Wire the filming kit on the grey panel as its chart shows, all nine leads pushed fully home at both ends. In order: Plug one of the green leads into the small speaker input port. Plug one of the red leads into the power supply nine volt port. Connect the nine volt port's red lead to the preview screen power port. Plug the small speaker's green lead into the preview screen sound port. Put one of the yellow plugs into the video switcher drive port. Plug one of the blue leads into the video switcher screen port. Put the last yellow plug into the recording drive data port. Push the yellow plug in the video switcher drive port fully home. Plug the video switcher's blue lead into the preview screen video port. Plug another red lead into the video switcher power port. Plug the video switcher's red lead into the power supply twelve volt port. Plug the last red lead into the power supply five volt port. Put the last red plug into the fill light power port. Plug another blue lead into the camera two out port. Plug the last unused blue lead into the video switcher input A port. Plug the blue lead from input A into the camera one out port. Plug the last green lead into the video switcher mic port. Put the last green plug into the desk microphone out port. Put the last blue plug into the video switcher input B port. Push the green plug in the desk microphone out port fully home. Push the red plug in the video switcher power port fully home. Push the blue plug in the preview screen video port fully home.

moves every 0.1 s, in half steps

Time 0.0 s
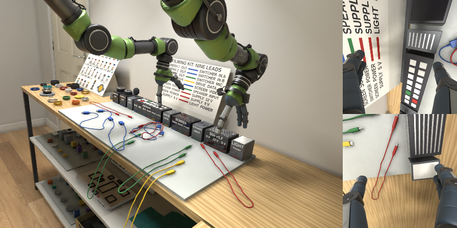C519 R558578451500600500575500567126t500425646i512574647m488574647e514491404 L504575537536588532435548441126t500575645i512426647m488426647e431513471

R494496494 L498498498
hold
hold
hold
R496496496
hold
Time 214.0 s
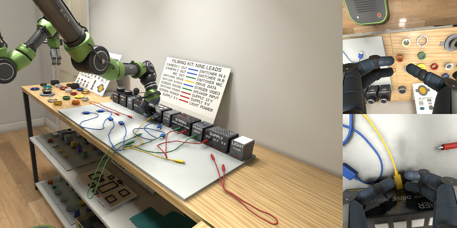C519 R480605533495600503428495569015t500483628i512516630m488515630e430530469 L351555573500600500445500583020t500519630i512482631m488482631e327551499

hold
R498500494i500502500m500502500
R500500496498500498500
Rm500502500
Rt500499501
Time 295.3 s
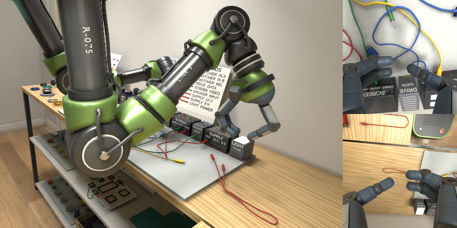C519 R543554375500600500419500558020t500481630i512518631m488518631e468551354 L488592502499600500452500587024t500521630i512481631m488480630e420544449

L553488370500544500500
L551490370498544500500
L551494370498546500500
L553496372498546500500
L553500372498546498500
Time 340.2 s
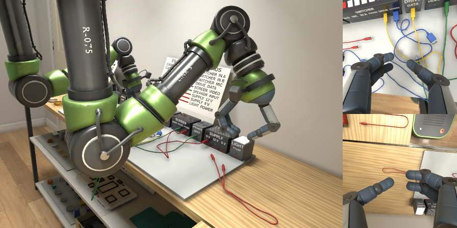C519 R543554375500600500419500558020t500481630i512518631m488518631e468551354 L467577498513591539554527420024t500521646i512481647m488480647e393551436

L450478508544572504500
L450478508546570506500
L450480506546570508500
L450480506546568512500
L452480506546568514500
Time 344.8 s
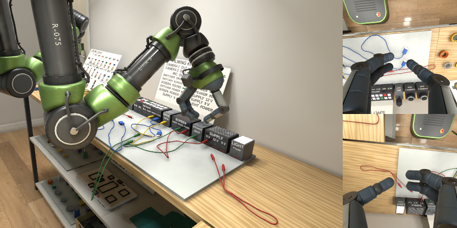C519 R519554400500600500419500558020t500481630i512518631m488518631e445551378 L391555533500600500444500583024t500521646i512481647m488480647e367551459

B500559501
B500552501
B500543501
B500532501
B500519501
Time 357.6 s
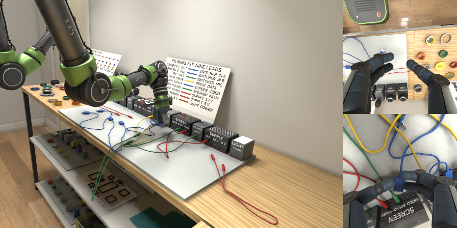C519 R495599496501598519453484587011t500483629i512511630m488513631e441544426 L372554552500600501444500583024t500521646i512481647m488480647e348551478

R498500500476434497500
R502500502480440497500
R506506506486450497500
R512512512490460498500
R517520517494474498500
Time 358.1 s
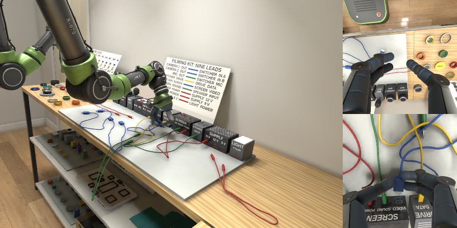C519 R495600497498600506423495564011t500483629i512511630m488513631e441543429 L372554552500600501444500583024t500521646i512481647m488480647e348551478

R521524521496484498500
R521524519
R517520515
R512512508
R506506504
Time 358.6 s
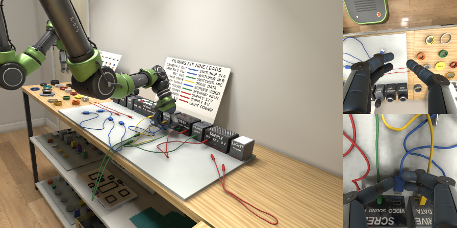C519 R499605500498600503419497558011t500483629i512511630m488513631e444541433 L372555552500600500444500583024t500521646i512481647m488480647e348551478

R502502500
hold
hold
R506498504498498500500
R514498511494496500500
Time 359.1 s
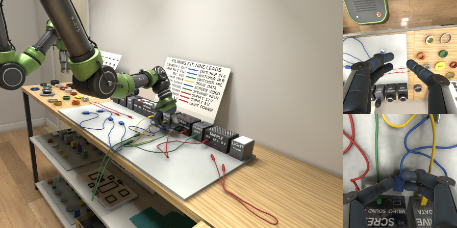C519 R500605501498600503418497558011t500483629i512511630m488513631e444540434 L372555552500600500444500583024t500521646i512481647m488480647e348551478

R519498519
R523498521
R519498519498500500500
R517498515
R512498510
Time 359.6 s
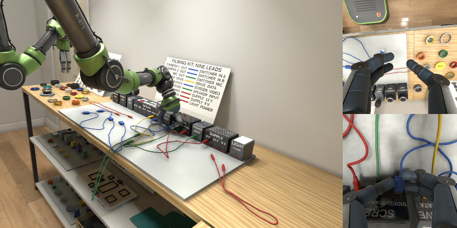C519 R504605505498600500418498557011t500483629i512511630m488513631e448536440 L372555552500600500444500583024t500521646i512481647m488480647e348551478

R510498506500500500500
R508498504
R508498506
R506498506
R508498506
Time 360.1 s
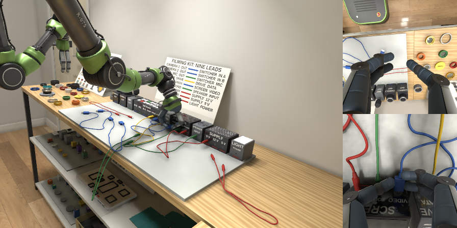C519 R505605506498600500418498557011t500484629i512511630m488513631e449535442 L372554552500600501444500583024t500521646i512481647m488480647e348551477

hold
hold
hold
hold
Rt500509495i500493497m500491496
Rt500514491i500489494m500487493
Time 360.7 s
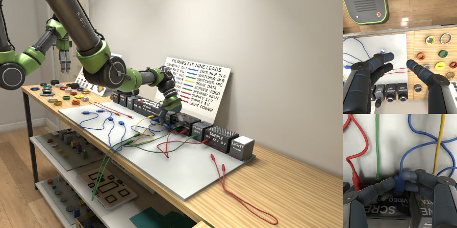C519 R505605506498600500418498557011t500484628i512511630m488513631e450534442 L372554552500600501444500583024t500521646i512481647m488480647e348551478

R506496506502498502500t500516490i500487493m500486492
R510494508504498504500
R512494510506496504500t500515490
R514494513508496504500m500485492
R515494515508496504500
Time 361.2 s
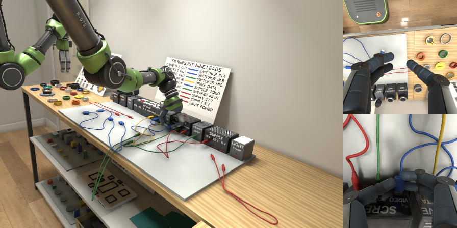C519 R506605506495600502417494555010t500485628i512510630m488513631e450534442 L371554552500600501444500583024t500521646i512481647m488480647e348551478

R519494517508496504500
R519494517506496504500
R519494517508496504500
R517492515508494504500
R517492515510492506500
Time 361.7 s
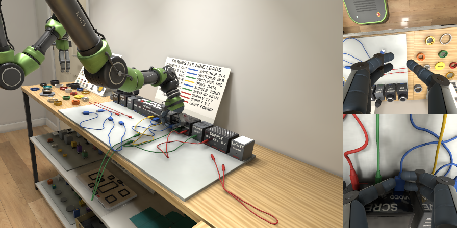C519 R506605507493600506417490554009t500485627i512510630m488513632e451534441 L371554551500600501444500583024t500521646i512481647m488480647e348551478

hold
R516494513506492506500
R510496506
R502496500
R500498496
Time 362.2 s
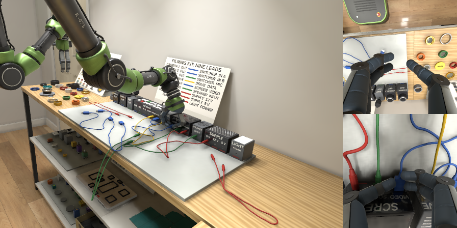C519 R506605507492599509416488553009t500485628i512510630m488513632e451536439 L371554552500600501444500583024t500521646i512481647m488480647e348551478

R496498494
hold
hold
hold
hold
hold
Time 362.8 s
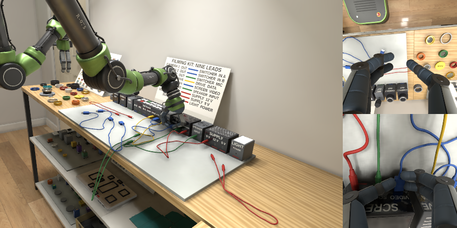C519 R506605507491599509416487553009t500485628i512510630m488513632e450537438 L372555552500600500444500583024t500521646i512481647m488480647e348551478

R500498498
Rt500510494i500493496m500490493
Rt500501499i500503499m500500497
Rt500494502i500510501m500507499
Rt500493502i500511502m500507499
R502498500t500493502i500509501m500507499
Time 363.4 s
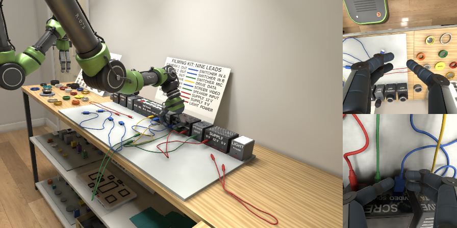C519 R506605507490599509415487552021t500481629i512519631m488519631e450536438 L372554552500600500444500583024t500521646i512481647m488480647e348551477

Rt500494501i500504500m500503499
Ri500501500m500501500
hold
Rt500495502
R504496498t500495502
R500484494
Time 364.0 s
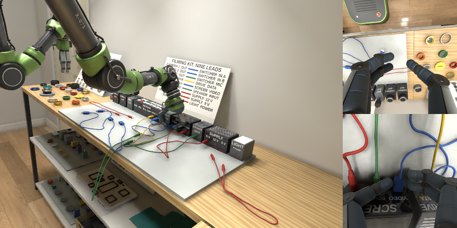C519 R506605507490599509416487552025t500479629i512521631m488521631e450536438 L372555552500600500444500583024t500521646i512481647m488480647e348551478

R494470488t500495502
R483456477
R469450469
R455454458t500502500
R448464450t500503499
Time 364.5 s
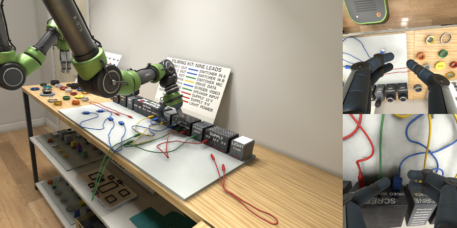C519 R502598503490599509415486551029t500475631i512521631m488521631e447540433 L372555552500600500444500583024t500521646i512481647m488480647e348551478

R448476450t500503499
R454486454t500502499
R461494463
R469498469
hold
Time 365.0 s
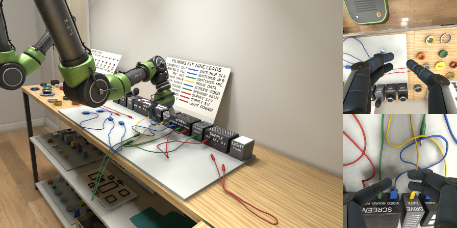C519 R494595495490599509415486551026t500478630i512521631m488521631e440545425 L372555552500600500444500583024t500521646i512481647m488480647e348551478

hold
R496498494
hold
hold
hold
B500501500
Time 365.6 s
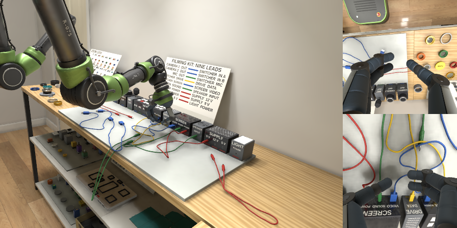C519 R492595493489599509415486551026t500478630i512521631m488521631e439546423 L372555552500600500444500583024t500521646i512481647m488480647e348551478

B500509500
B500523500
B500538500
B500548500
B500552500
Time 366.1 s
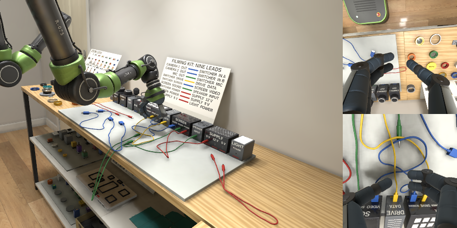C519 R481595505489599509415486551026t500478630i512521631m488521631e430546433 L361554563500600501444499583024t500521646i512481647m488480647e338551487

B500550500
B500541501
B500526500
hold
hold
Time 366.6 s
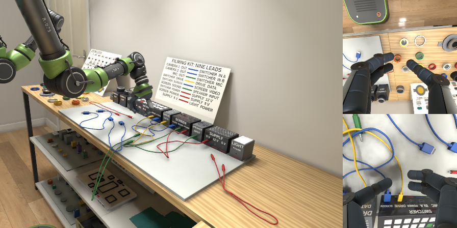C519 R470595516490599509415487551026t500478630i512521631m488521631e418546445 L350555574500600500444500583024t500521646i512481647m488480647e326551500

hold
hold
hold
hold
hold
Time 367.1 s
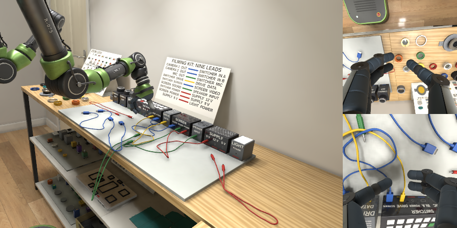C519 R471595515489599509415486551026t500478630i512521631m488521631e418546445 L350555574500600500444500583024t500521646i512481647m488480647e326551499

hold
hold
R498498498502510502500t500502500i500498500m500498500
R494496504504520504500t500502499
R490494510508534506500t500506497i500496498m500496498
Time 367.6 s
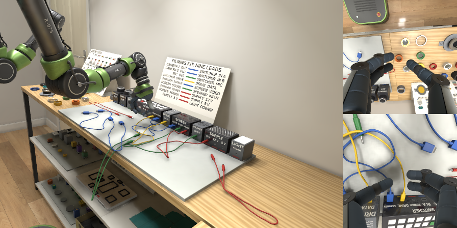C519 R471594516489599511418485556023t500480629i512519631m488519630e418546445 L351554574500600501444499583024t500521646i512481647m488480647e326551499

R487494514512544508500t500502499i500499499m500499499
R485494517518556509500t500504499i500497499m500497499
R485494521524564511500t500498502i500500501m500500501
R485494527530572511500
R487496530534574511500i500501501m500501501
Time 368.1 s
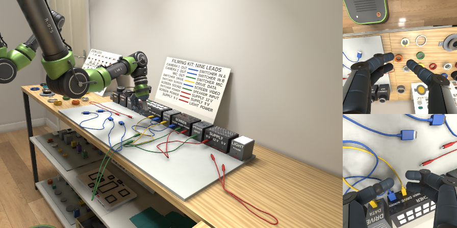C519 R468594520490595529447471580020t500481629i512518630m488518630e419545446 L350554574500600500444500583024t500521646i512481647m488480647e326551499

R485498531536576511500
R483500529536576513500
R481502525531578517500
R481500523529580519500
R481502523525582523500
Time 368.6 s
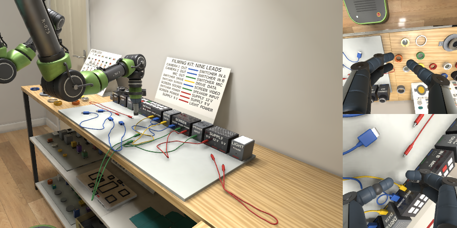C519 R465594527503586551496449586020t500481630i512518630m488518630e417547442 L350555574500600500444500583024t500521646i512481647m488480647e326551499

R481502523521582523500
R483502525515582525500
R483502527509580526500
R483504525503574526500
R483504523497570526500
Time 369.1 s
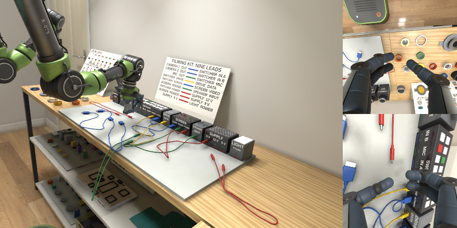C519 R462594532518584552547447570020t500481630i512518630m488518630e416547442 L350555574500600500444500583024t500521646i512481647m488480647e326551499

R485504519493562524500
R485504515491554522500
R488502512489544518500
R488502508489536516500
R490500506490528512500
